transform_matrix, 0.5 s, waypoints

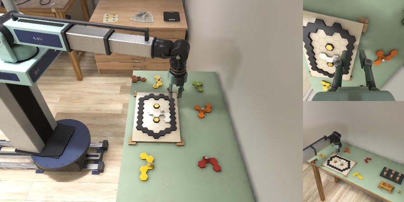R 820 -75 935, 0 -1 -100, 93 36 0, 32. Base. Camera 826 -778 1606, -11 69 -72, 99 16 0
matrix: -0.364 0.931 0.000 0.820 0.931 0.364 -0.006 -0.075 -0.005 -0.002 -1.000 0.935; gripper: 0.032
base: 0.000 0.000 0.000

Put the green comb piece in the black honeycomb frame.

matrix: -0.992 0.123 -0.002 0.906 0.123 0.992 -0.002 0.045 0.002 -0.003 -1.000 0.931
